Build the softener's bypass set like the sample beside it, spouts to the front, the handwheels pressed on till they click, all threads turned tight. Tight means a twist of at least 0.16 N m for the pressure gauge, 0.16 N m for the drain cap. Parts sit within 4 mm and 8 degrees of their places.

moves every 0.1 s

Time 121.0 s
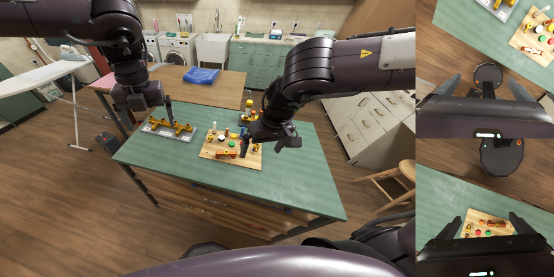C547 R543597315500600500401500483110e601505270 L458575323500600500599500517110e415498260 E490547

R499499499 L499499499
B502502501
L500500498 B506507504
B512514508
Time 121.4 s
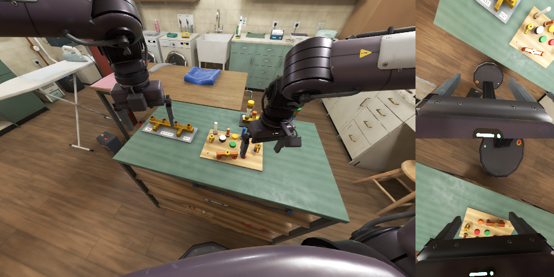C547 R542597316500600500401500483110e600505270 L457574324499600500599501517110e415498260 E490547

B518520513
L494501501 B524527517
R497500500 B529533520
B533538523
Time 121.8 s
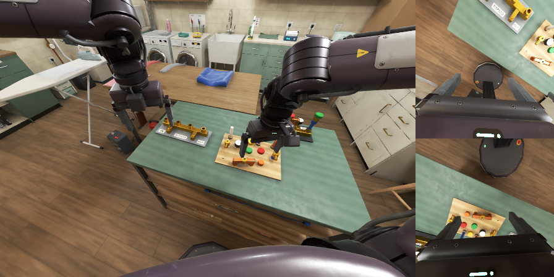C547 R542597316500600500401500483110e599505271 L457575324500600500599500517110e414499260 E490547

B536542526
B539546528
B541549529
B543551530
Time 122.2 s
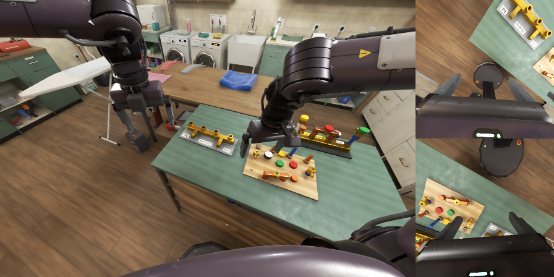C547 R543597315500600500401500483110e604505267 L457575324500600500599500517110e418498259 E490547

B544551531
B544551532
B543551531
B541549529
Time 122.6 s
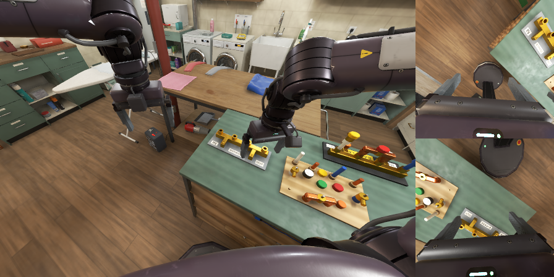C547 R543597315500600500401500483110e605505267 L458575323500600500599500517110e419498258 E490547

B539546528
B536542526
B533538523
B528532520
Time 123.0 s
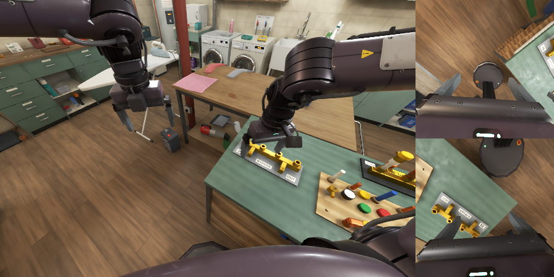C547 R543597315500600500401500483110e602505269 L458575323500600500599500517110e416498259 E490547

B523526517
B518520513
B512514508
B506507504
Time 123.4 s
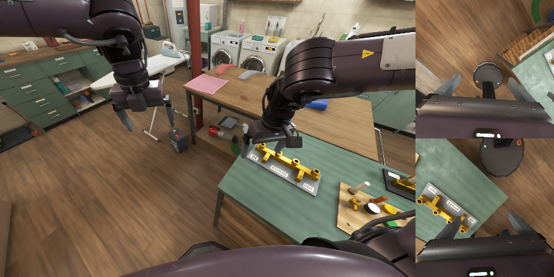C547 R543597315500600500401500483110e602505269 L458575323500600500599500517110e416498259 E490547

hold
hold
hold
hold
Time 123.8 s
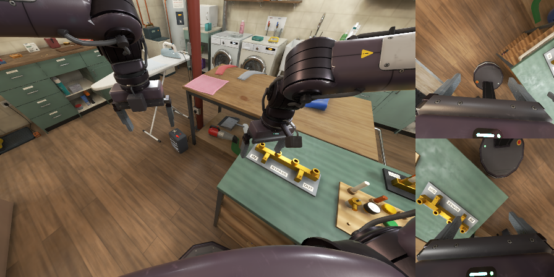C547 R543597315500600500401500483110e600505270 L457574323500600500599500517110e415498260 E490547

hold
hold
hold
hold
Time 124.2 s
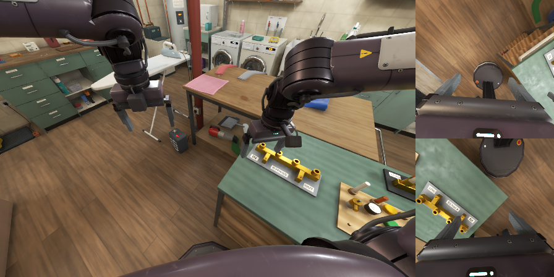C547 R543597315500600500401500483110e601505270 L458575323500600500599500517110e416498259 E490547

hold
hold
E493500
E472498
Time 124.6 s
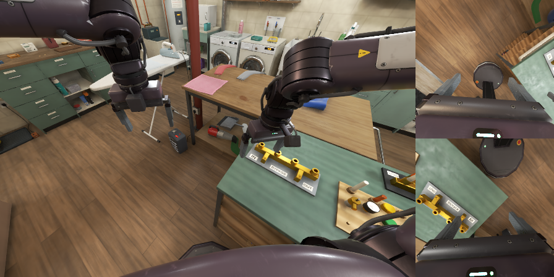C547 R542597316500600500402500481110e600505272 L456575323500600500598500519110e415498258 E489547

E440496
E407494
E380493
E365492
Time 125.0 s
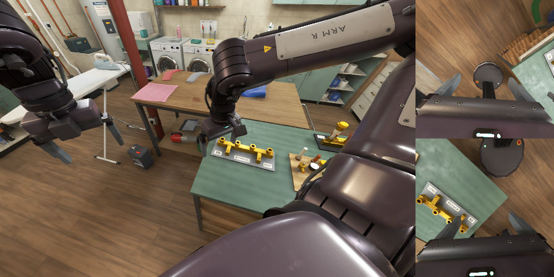C546 R502598325500600500417500444110e573506308 L421575297500600500583500556110e409499221 E466546

E362492
E372493
E394494
E426496
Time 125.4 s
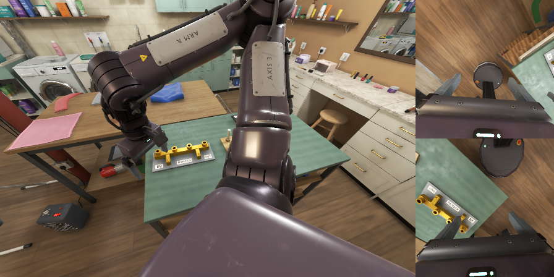C544 R451598311500600500458500409110e520507333 L395576246500600500542500591110e424500175 E435544

hold
hold
hold
hold
hold
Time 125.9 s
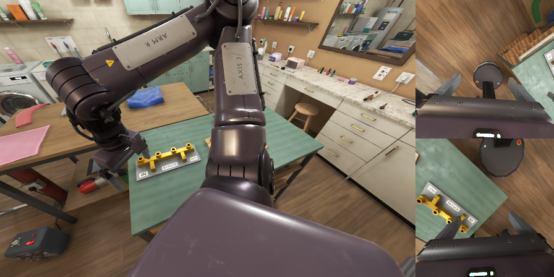C544 R443598306500600500467500406110e510507335 L394576236500600500533500594110e429500168 E430544

hold
hold
R508502506500492500460
R516504515500485500460
R525507525500483500460
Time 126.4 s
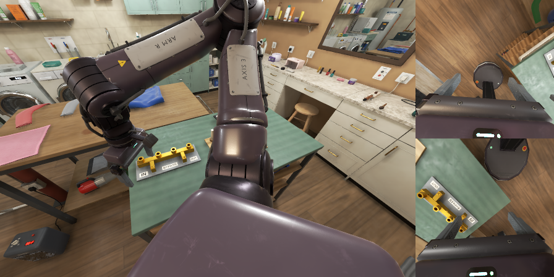C544 R447600311500600500481500402099e514508337 L394576236500600500533500594110e429500168 E430544

R532509532500482500460
R535511536501482500472e539513505
R537511537501482500500e540503494
R537510537501482500500e539504492
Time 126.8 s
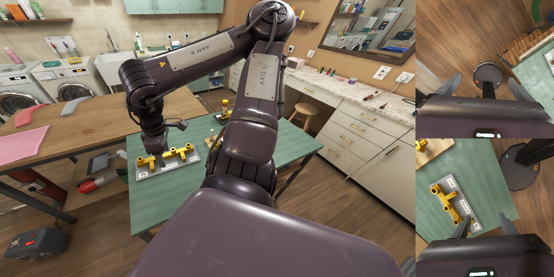C544 R460604325500600500505500400064e532514338 L394576236500600500533500594110e429500167 E430544

R537510537501482500500e536507492
R537511538501482500500e531504489
R537511538501482500500e526497484
R538511538501483499500e520494484
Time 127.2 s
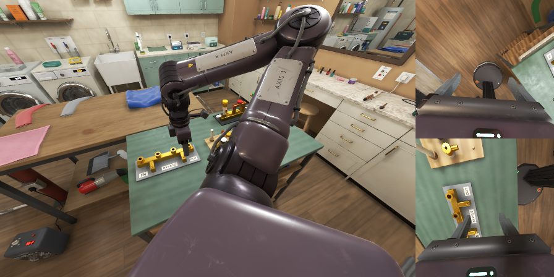C544 R478611344500600499536500407064e547516333 L393576236500600500533500594110e429500168 E430544

R538510539501483499500e516497487
R537510538501482500500
R537511537501482500500
R537511537501482500500
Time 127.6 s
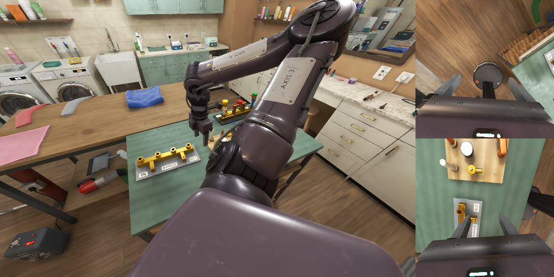C544 R492615360500600500557500418064e553514327 L393576236500600500533500594110e429500168 E430544

R536511537501482500500
R536510537501482500500
R536511537500482500500
R536512537500482500500
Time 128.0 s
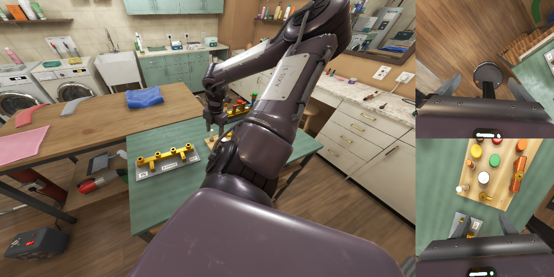C544 R510621379500600499579500439064e552513327 L393576236500600500533500594110e428500168 E430544

R535515536501482500500
R534519534501482500500
R530524529501483500500
R518530517501490500500
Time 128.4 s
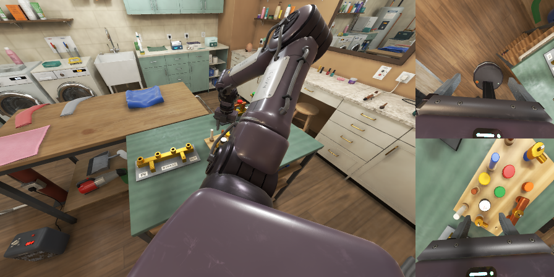C544 R523629392500600499591500459064e548517333 L393576235500600500533500594110e428500167 E430544

R505532505
R500528499
R500522497
R500512498
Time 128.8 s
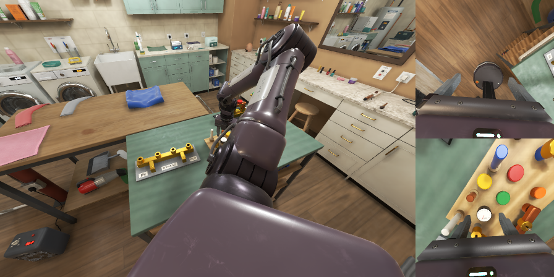C544 R524643393500600500592500462064e547524338 L393576235500600500533500594110e428500167 E430544

hold
hold
R500499498
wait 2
R500498498
hold
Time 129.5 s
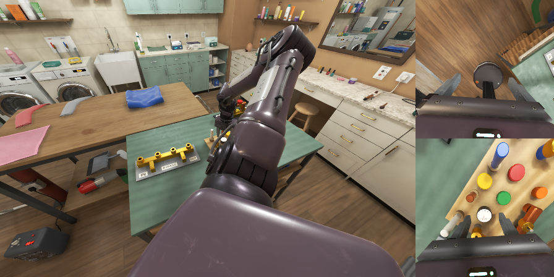C544 R524643393500600500592500461064e547524338 L393576235500600500533500594110e428500167 E430544

R501498498
hold
hold
hold
R500505499
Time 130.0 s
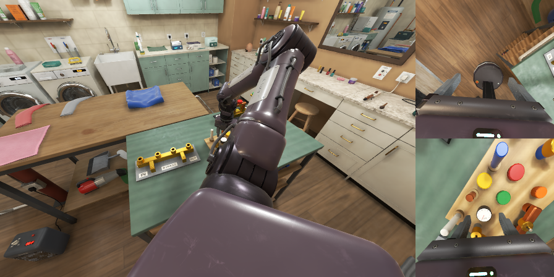C544 R524643393500600500592500461064e547524338 L393576235500600500533500594110e428500167 E430544

R499512499
R499514499
R500513499
R501512498
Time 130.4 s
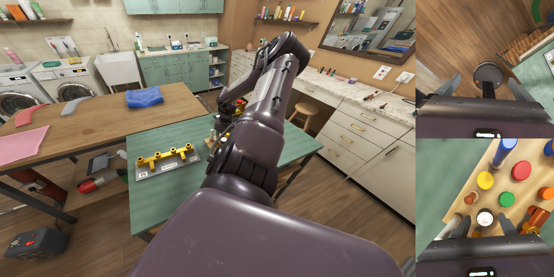C544 R523649393500600500592500461064e546528340 L393576235500600500533500594110e428500167 E430544

R501510498
hold
hold
R501499499
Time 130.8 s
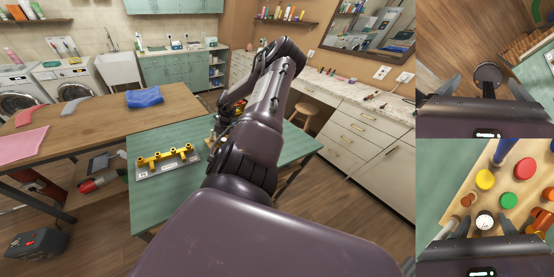C544 R524652393500600500592500461064e546529341 L393576235500600500533500594110e428500167 E430544

R500499499500499500460
R500499499500499500460
R501499499500500500460
hold
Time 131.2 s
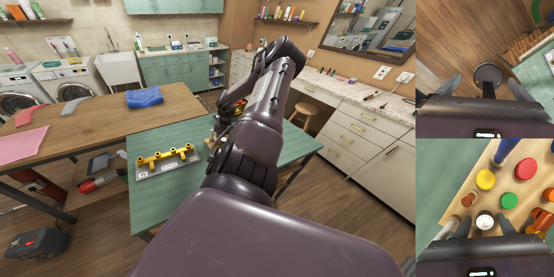C544 R523652393500600500593500462053e546530341 L393576235500600500533500594110e428500167 E430544

R501499499500500500460
R500499499500500500460
hold
hold
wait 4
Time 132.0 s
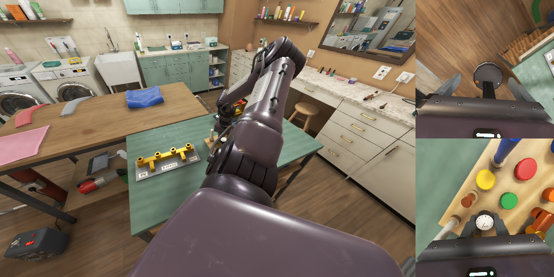C544 R523652393500600500593500462039e546530342 L393576235500600500533500594110e428500167 E430544

R501489499
R500479498
R497470497
R493466494500499500500
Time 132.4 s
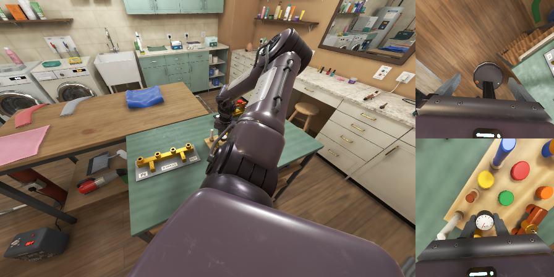C544 R523644393500600500593500462039e546525338 L393576235500600500533500594110e428500167 E430544

R483469489500492500500
R474476484500485500500
R469484482500483500500
R466489481500482500500
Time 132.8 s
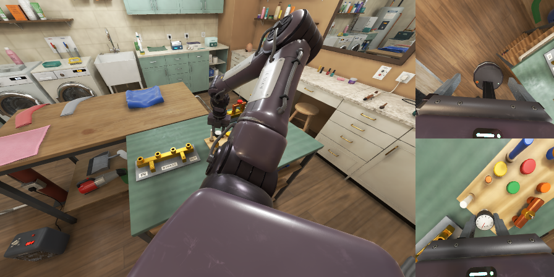C544 R514634388500600500597500477039e545518335 L393576235500600500533500594110e428500167 E430544

R465494479500482500500
R464497479500482501500
R465499479500482501500
R465499480500482500500
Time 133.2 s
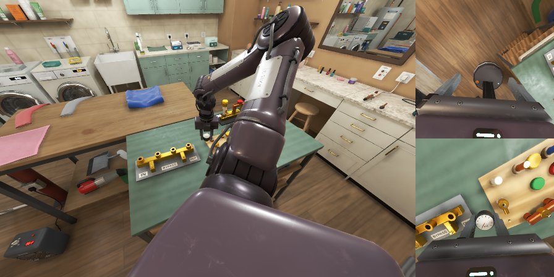C544 R496632379500600500600500508039e542517336 L393576235500600500533500594110e429500167 E430544

R464499480500482500500
R464500479500482501500
R465500479500482501500
R465499480500483500500e480507511
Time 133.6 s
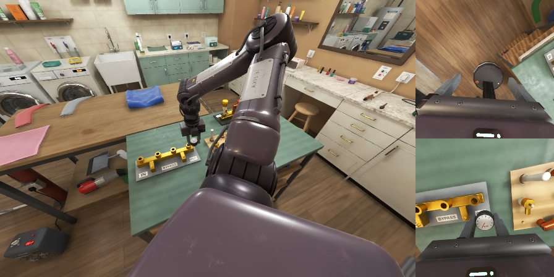C544 R480632370500600500594500535039e536520341 L393576235500600500533500594110e429500167 E430544

R465499479500483500500
R465499479500482500500
R464499480500482501500
R465499480500482501500
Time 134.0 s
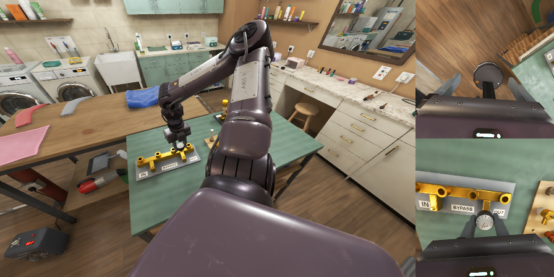C544 R466633362500600500582500557039e526523345 L394576235500600500533500594110e429500167 E430544

R465499480500482500500
R464499480500482500500
R464500479500482501500
R464501479500482501500
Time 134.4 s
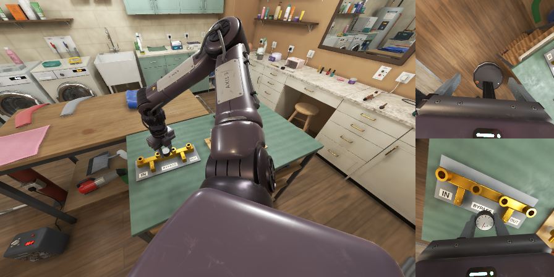C544 R450633354500600500563500577039e511521344 L394576235500600500533500594110e429500167 E430544

R465503480500482501500
R467506481500482500500
R475510485500483500500
R484512489500484501500e479510499
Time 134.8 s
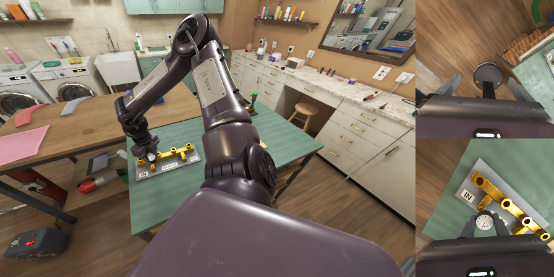C544 R434637345501600500537500593039e494520341 L394576236500600500533500594110e429500167 E430544

R493507495500490501500e491510503
hold
hold
R501498498500500500500
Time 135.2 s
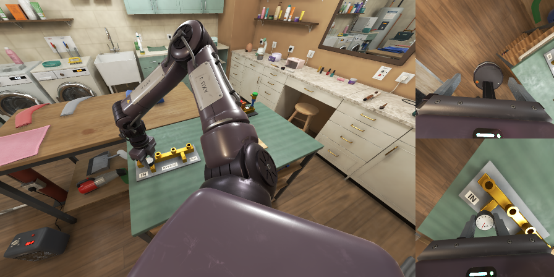C544 R432639344500600500528500596039e493522342 L394576236500600500533500594110e429500167 E430544

R501500498
R501505499
R501510500
R501510500
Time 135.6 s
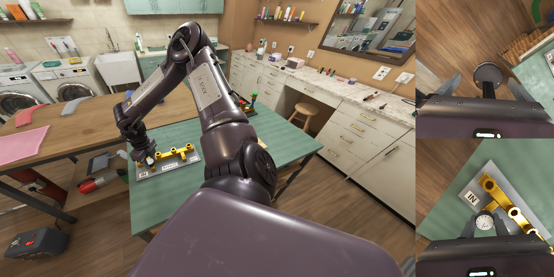C544 R432642344500600500528500596039e492524342 L394576236500600500533500594110e429500167 E430544

R501507500
R501503499
hold
hold
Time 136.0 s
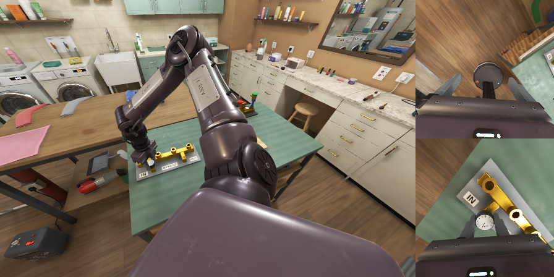C544 R432643344500600500528500596039e491525342 L394576236500600500533500594110e429500168 E430544

hold
R501501499500522500500
R501501499500544500500
R501501499500552500500
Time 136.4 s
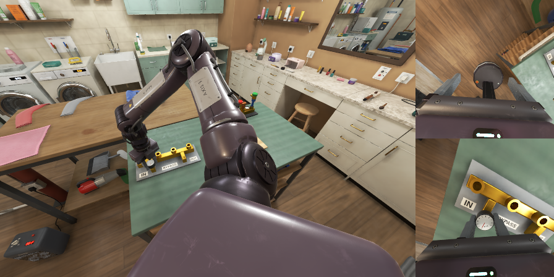C544 R432643344500600500565500576039e492527344 L394576236500600500533500594110e429500168 E430544

R501501499500553500500
R501501499500553500500
R501501499500553500500
R501501500500553500500
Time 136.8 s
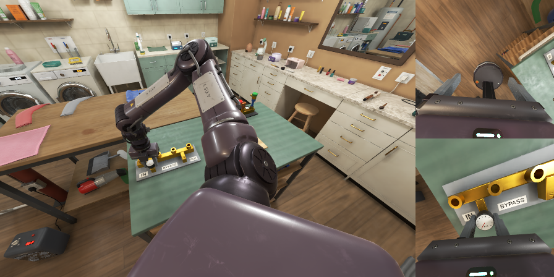C544 R432643344500600500599500516039e495531347 L394576236500600500533500594110e429500168 E430544

R501500500500553500500e499507502
R501500500500553500500
R501500499500553500500e496501499
R502500499500553500500
